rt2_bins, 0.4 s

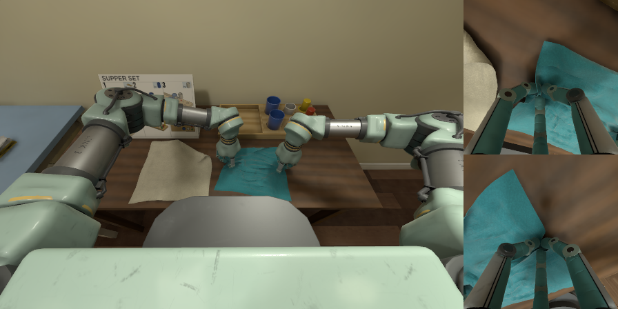R 429 -218 16, 1 -3 -100, -92 -38 0, 6, tips 0 -10 147, 8 5 148, -12 8 147. L 460 12 15, 1 3 -100, 79 -61 -1, 9, tips 0 10 146, 10 -6 147, -13 -9 146. Base. Head 0 55. Camera 96 -1 595, 57 0 -82, -1 -100 0

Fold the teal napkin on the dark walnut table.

0 128 130 128 128 128 128 255 128 127 128 129 129 127 131 126 128 128 126 128 128 128 128 255 128 128 128 125 130 128 131 131 128 128 128 128 128 128
